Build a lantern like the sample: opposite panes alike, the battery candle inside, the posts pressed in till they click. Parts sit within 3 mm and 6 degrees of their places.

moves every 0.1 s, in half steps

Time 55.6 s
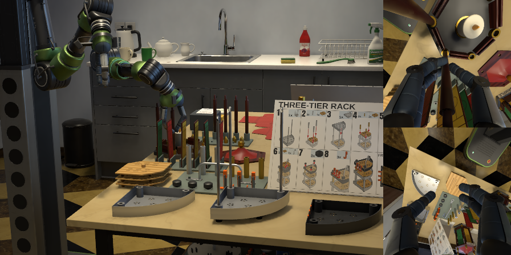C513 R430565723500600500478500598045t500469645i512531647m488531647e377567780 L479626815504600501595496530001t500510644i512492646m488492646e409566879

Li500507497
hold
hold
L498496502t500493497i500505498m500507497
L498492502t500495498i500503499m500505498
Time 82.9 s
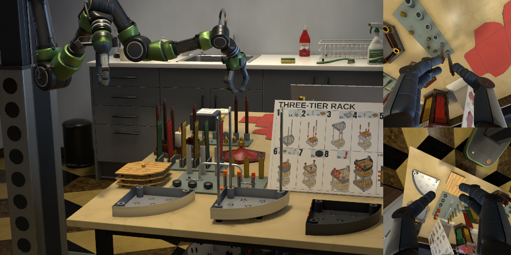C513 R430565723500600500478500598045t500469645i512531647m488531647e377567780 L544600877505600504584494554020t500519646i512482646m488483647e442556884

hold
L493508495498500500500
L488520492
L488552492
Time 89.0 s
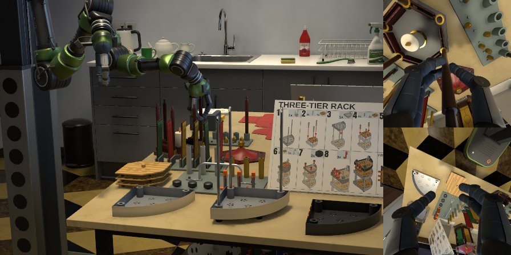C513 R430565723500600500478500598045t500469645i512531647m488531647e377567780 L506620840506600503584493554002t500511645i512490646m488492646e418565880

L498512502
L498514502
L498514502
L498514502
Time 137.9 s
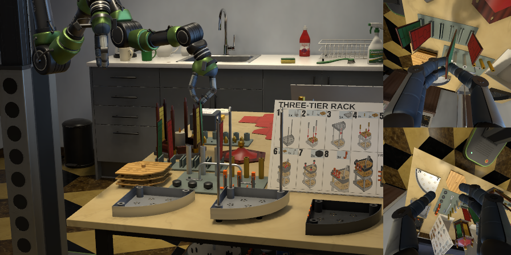C513 R430551723500600500478500598045t500469645i512531647m488531647e377553780 L504593784483596478598514485000t500508644i512493646m488493646e434540859

L421400558500452502500
L415404561498452502500
L410412567498452502500
L405424572499452504500
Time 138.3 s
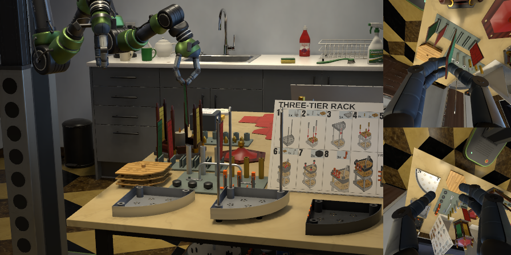C513 R430551723500600500478500598045t500469645i512531647m488531647e377553780 L492577793490596473598514512000t500508644i512493646m488493646e424546867

L399444579501452504500
L396466586501452504500
L399498591501452504500
L409528591498452502500
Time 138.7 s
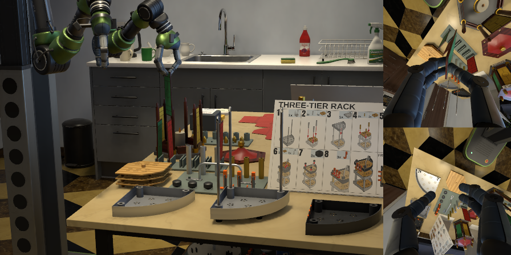C513 R430551723500600500478500598045t500469645i512531647m488531647e377553780 L474571807497595470590516540000t500508644i512493646m488493646e412551876

L433564586498452502500
L459590576500452502500
L491608561500460502500t500478488m500520489
L512612546500472502500
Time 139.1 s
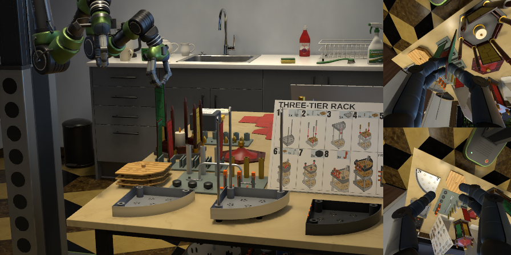C513 R430551723500600500478500598045t500469645i512531647m488531647e377553780 L468585819503595470577517562000t500508644i512493646m488493646e402554889

L522600534500484502500
L522582524
L513558514
L506538507
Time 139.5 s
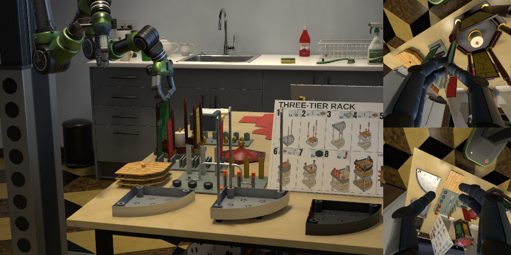C513 R430551723500600500478500598045t500469645i512531647m488531647e377553780 L471599822504595470574517565000t500508644i512493646m488493646e400554892

L499522504
L498512502
L498508502
L498506500
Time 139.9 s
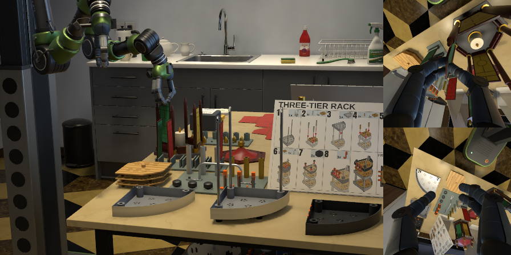C513 R430551723500600500478500598045t500469645i512531647m488531647e377553780 L471601823504595470574517565000t500508644i512493646m488493646e400554893

hold
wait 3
L498500502
L498502502
L500506500
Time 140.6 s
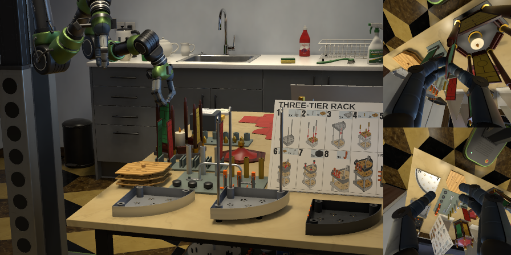C513 R430551723500600500478500598045t500469645i512531647m488531647e377553780 L471602823504595470574517565000t500508644i512493646m488493646e400554893

L498510500
L498512500
L498514502
L498514502
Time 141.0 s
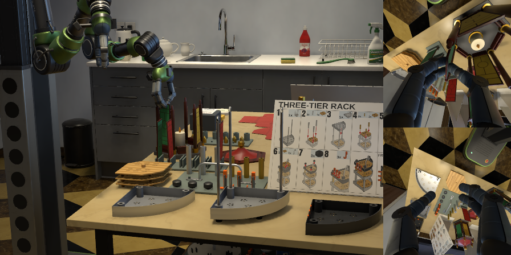C513 R430551723500600500478500598045t500469645i512531647m488531647e377553780 L471603822504595470574517565000t500508644i512493646m488493646e400554893

L498514502500500498500
L498512500
L496514501
L496514501
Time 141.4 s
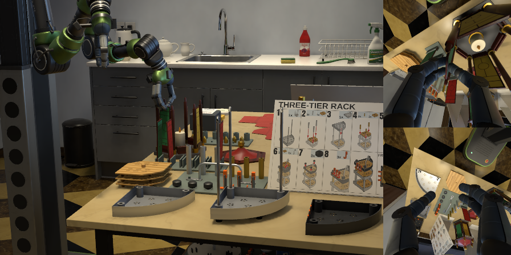C513 R430551723500600500478500598045t500469645i512531647m488531647e377553780 L471606822505595470574517565000t500508644i512493646m488493646e399554893

L496514501
L498514500
L498514500
L498514500
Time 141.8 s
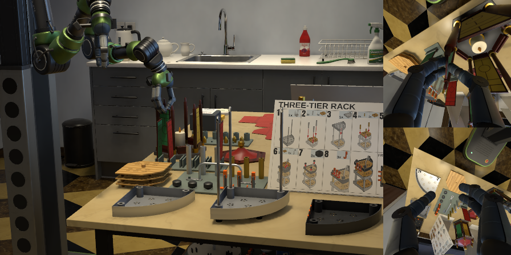C513 R430551723500600500478500598045t500469645i512531647m488531647e377553780 L471609822505595470574517565000t500508644i512493646m488493646e399554893

L498512500t500479489i500520489m500521488
L498508502
L498504502
hold
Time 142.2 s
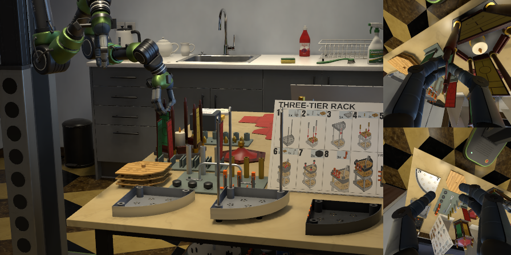C513 R430551723500600500478500598045t500469645i512531647m488531647e377553780 L471610822505595470574517565000t500508644i512494646m488494646e399554893

L498502502502500500500
hold
hold
L498498502500500500500
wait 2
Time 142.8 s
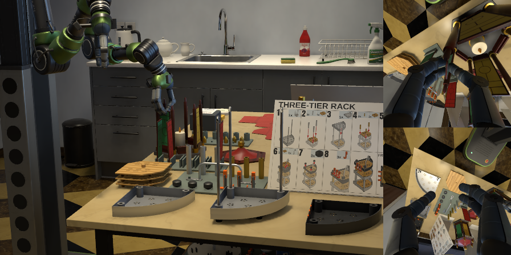C513 R430551723500600500478500598045t500469645i512531647m488531647e377553780 L471610822505595471574516565000t500508644i512494646m488494646e399554893

hold
L498500500
hold
Lt500484492i500515492m500516492
L498498502t500494498i500505498m500506498
Lt500501500i500499500m500499500
L498498502t500502500i500498500m500498500
Lt500503500i500497500m500497500
Lt500504500i500496500m500496500
Lt500508501i500492500m500492500
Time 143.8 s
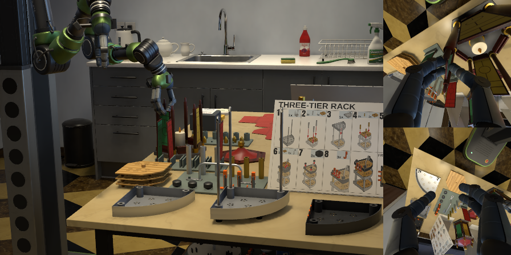C513 R430551723500600500478500598045t500469645i512531647m488531647e377553780 L471610822505595471574516565005t500512645i512490647m488490647e399554893

Lt500506501
hold
L498496500
L498494500
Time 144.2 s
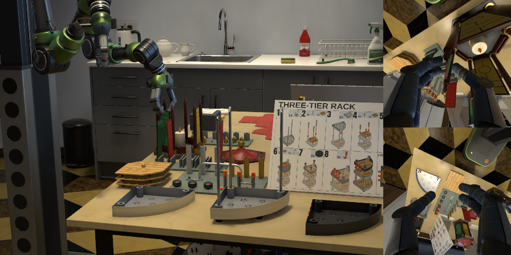C513 R430551723500600500478500598045t500469645i512531647m488531647e377553780 L471610822505595471574516565017t500518646i512483647m488483647e399554893

L498486500
L498478502500502500500
L498464500502514502500
L497454497505528503500
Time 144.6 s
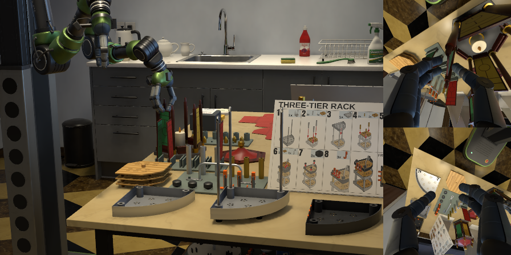C513 R430551723500600500478500598045t500469645i512531647m488531647e377553780 L471607822504596471575516564018t500518646i512483647m488483647e399554893

L492454483507538505500
L485462470510542506500
L479474460511544504500
L477484452511544504500t500497500i500504500m500504500
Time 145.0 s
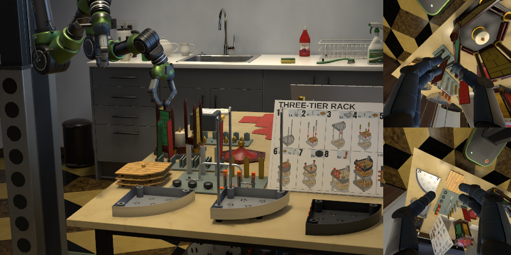C513 R430551723500600500478500598045t500469645i512531647m488531647e377553780 L469601819497597475586516549018t500518646i512483647m488483647e402554890

L478494445511544504500t500493497i500505498m500505498
L482500445511544504500t500497500i500503500m500503500
L488504443511544502500t500493497i500505498m500506498
L494508442511544502500t500501501i500500501m500500501
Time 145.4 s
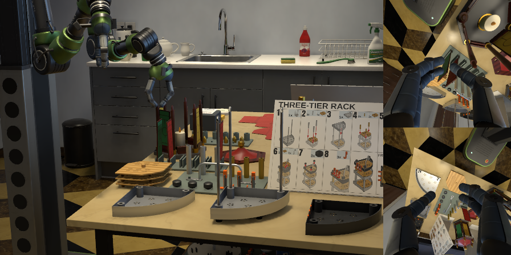C513 R430551723500600500478500598045t500469645i512531647m488531647e377553780 L466600810489598483595515527010t500513645i512487646m488487646e406553883

L500512443510544500500
L502512442510542500500
L504512442510542500500
L504512444510542498500
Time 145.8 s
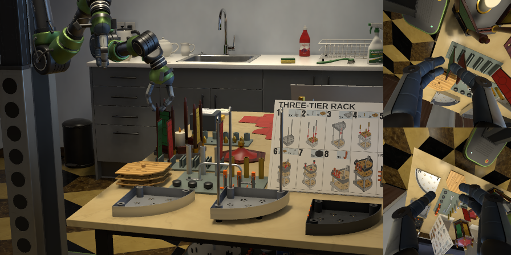C513 R430551723500600500478500598045t500469645i512531647m488531647e377553780 L466602799486599494599514501010t500514645i512487647m488487647e410552875

L502512444510544498500
L499512449508540498500
L499508466506528499500
L498504482
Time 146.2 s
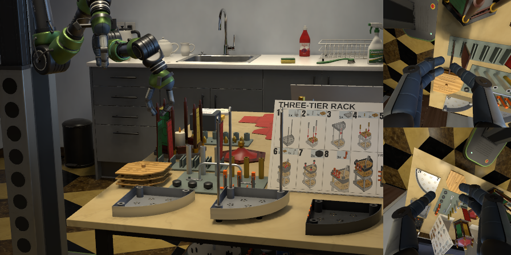C513 R430551723500600500478500598045t500469645i512531647m488531647e377553780 L467604792486599502597514482010t500514645i512487647m488487647e413549868

hold
hold
hold
hold
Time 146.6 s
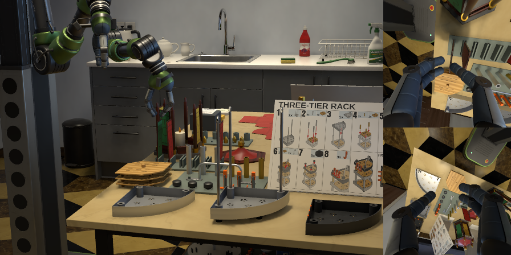C513 R430551723500600500478500598045t500469645i512531647m488531647e377553780 L467605790486599503596514478010t500514645i512487647m488487647e414549867

L504504501500502500500
L508512500
L508526500
L504538501
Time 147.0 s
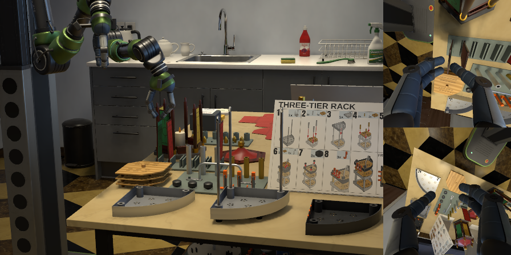C513 R430551723500600500478500598045t500469645i512531647m488531647e377553780 L468606790486599504596514477010t500514645i512487647m488487647e414548866

L500536502
L498526502498500498500t500497500i500504500m500505500
L498514502t500496500i500505500
Li500505500m500506500
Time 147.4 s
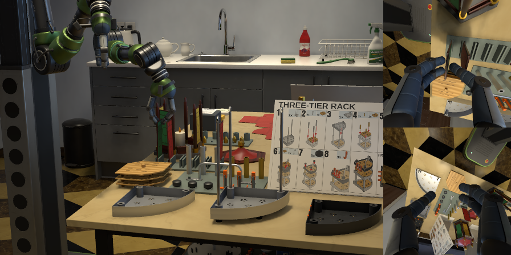C513 R430551723500600500478500598045t500469645i512531647m488531647e377553780 L468612790486599503596514477005t500512645i512489647m488490647e414548866

Lt500496501i500505500m500506500
Lt500500501m500502499
L498500502t500491496i500507497m500507496
Lt500482489i500513493m500514492
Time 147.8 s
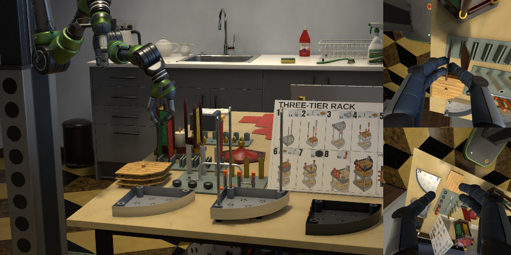C513 R430551723500600500478500598045t500469645i512531647m488531647e377553780 L468612790487599503596514477000t500510645i512493647m488493646e414549866

Lt500475484i500518489m500519489
L498496502t500477486i500518490m500519490
L498482502
L498462502
